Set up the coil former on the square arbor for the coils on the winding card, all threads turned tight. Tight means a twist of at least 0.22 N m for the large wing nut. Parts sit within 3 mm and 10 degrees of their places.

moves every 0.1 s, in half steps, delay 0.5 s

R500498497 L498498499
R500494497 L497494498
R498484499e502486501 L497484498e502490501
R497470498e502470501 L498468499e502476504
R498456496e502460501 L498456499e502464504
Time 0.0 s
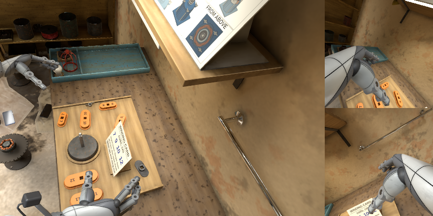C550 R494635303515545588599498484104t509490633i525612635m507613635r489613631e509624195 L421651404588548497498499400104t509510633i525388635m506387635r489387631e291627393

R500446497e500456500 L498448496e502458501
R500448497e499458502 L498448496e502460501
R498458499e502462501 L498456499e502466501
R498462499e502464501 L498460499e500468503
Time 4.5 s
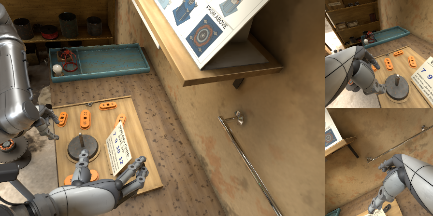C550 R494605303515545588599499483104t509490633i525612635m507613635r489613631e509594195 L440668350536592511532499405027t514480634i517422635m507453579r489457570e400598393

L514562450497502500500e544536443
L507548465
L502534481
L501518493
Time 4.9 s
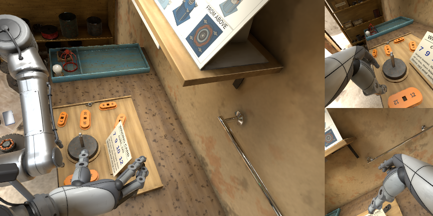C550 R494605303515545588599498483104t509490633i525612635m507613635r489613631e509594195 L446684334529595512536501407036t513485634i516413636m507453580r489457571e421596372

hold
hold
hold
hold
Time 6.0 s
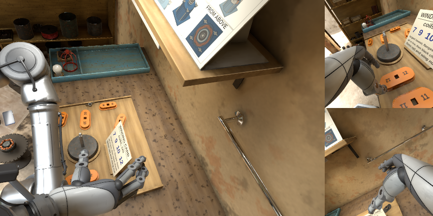C550 R494605303515545588599499484104t509490633i525612635m507613635r489613631e509594195 L449696326529595511535500406036t513485634i516413636m507453580r489457571e429604362

L531530512
L533532513
L527530511
L517524508
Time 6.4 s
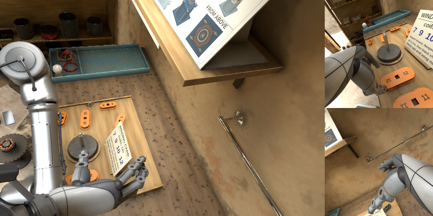C550 R494605303515545588599498484104t509490633i525612635m507613635r489613631e509594195 L450697326529595511535500406036t513485634i516413636m507453580r489457571e429604362

L509516505
L503510502
hold
L497500500
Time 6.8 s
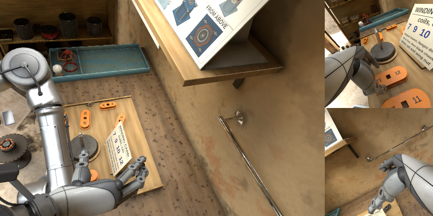C550 R494605303515545588599499484104t509490633i525612635m507613635r489613631e509594195 L457704329528595511535500406036t513485634i516413636m507453580r489457571e429608362

hold
hold
L497500500t500497500i500504500
L497502500t501493500i500507500
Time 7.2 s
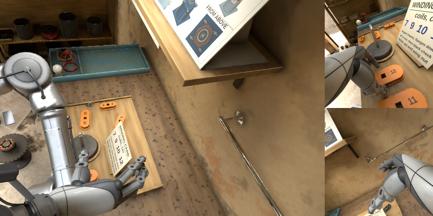C550 R494605303515545588599499484104t509490633i525612635m507613635r489613631e509594195 L459707329529595511535500406036t513485634i516413636m507453580r489457571e430610361

Lt501490500i500510500
L497502500t499502500i500511500
Lt499500500i501503499
L497498500t500490498i502511497m500500498r500500498
L497484500500502500500t502475495i503518495m500500496r500500497
L498470503500508500500t502472494i502522494r500500497
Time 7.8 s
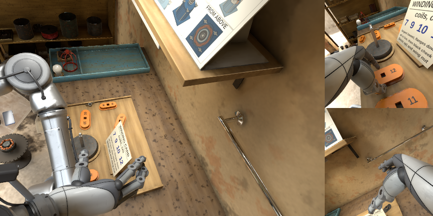C550 R494605303515545588599499484104t509490633i525612635m507613635r489613631e509594195 L458707329529595511535500406028t514480634i516419636m507453580r489457571e430611361

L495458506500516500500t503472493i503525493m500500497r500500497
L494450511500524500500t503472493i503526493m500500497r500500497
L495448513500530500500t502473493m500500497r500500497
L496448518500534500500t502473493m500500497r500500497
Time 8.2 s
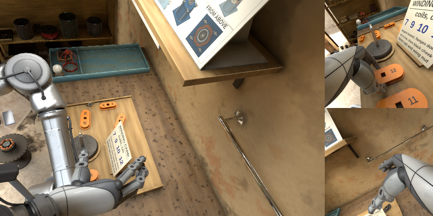C550 R494605303515545588599499484104t509490633i525612635m507613635r489613631e509594195 L458705329529595511533500406025t514479634i517423635m507453577r489457569e429610362

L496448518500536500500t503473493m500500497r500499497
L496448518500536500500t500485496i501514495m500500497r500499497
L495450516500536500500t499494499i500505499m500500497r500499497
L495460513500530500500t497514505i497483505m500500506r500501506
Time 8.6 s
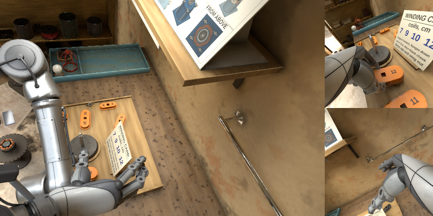C550 R494605303515545588599499484104t509490633i525612635m507613635r489613631e509594195 L458697331530595506518500402025t514479634i517423635m507453574r489457566e426600365

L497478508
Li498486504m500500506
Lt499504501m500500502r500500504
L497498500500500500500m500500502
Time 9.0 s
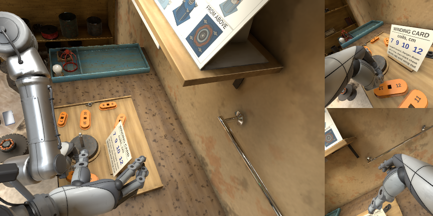C550 R494605303515545588599499484104t509490633i525612635m507613635r489613631e509594195 L458686335530595497491500400000t518457630i519445630m507453570r489456562e418587372

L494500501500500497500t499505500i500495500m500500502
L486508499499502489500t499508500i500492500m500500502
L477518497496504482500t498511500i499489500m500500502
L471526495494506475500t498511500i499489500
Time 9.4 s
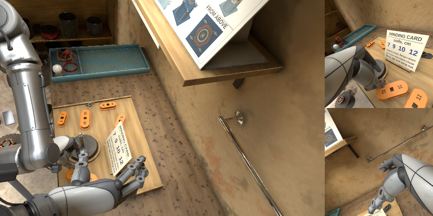C550 R494605303515545588599499484104t509490633i525612635m507613635r489613631e509594195 L458683335530595495484500401013t515470634i516429635m507453577r489457569e416584374

L468530495493508469500i500492500
L467532494493508467500
L467532494493508469500
L472534496494506472500
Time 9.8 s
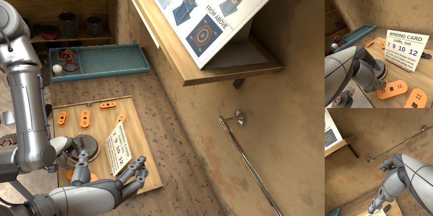C550 R494605303515545588599499484104t509490633i525612635m507613635r489613631e509594195 L456685335537593494483500401025t514478634i516421635m507453580r489457571e416586375

L480532497494504478500
L487526497497502488500
L491518498501502493500
L496510499
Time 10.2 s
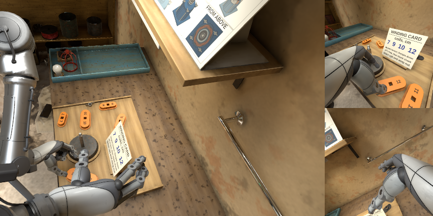C550 R494605303515545588599499484104t509490633i525612635m507613635r489613631e509594195 L450692334556582486477499403036t513485634i516413635m507453580r489457571e417597378

hold
hold
L500500500
L512510497
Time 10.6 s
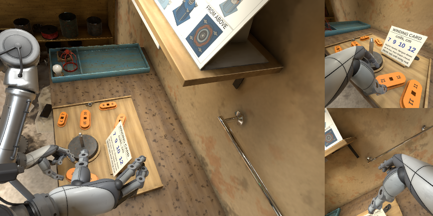C550 R494605303515545588599499484104t509490633i525612635m507613635r489613631e509594195 L448697333564574483474500403036t513485634i516413635m507453580r489457571e417607379

L525520494
L533528490
L533530490
L525528491
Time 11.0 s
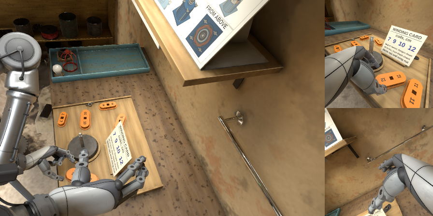C550 R494605303515545588599499484104t509490633i525612635m507613635r489613631e509594195 L448698333565574483474500403036t513485634i516413635m507453580r489457571e418608378

L514524495
L504518498
L500510500
L500504500
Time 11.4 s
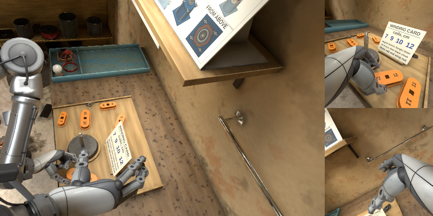C550 R494605303515545588599499484104t509490633i525612635m507613635r489613631e509594195 L455704331565574483474500403036t513485634i516413635m507453580r489457571e420612376

hold
hold
Lt501497500i500502500
Lt501494500i500505500
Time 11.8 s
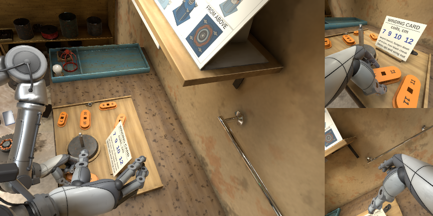C550 R494605303515545588599499484104t509490633i525612635m507613635r489613631e509594195 L457708330565574483474500403036t513485634i516413635m507453580r489457571e421616375

Lt502491500i500508500
Lt502490500i500510500
Lt502491500i500504500
Lt500494498i501509498m500500499r500500499
Lt500485496i502519496m500500496r500500497
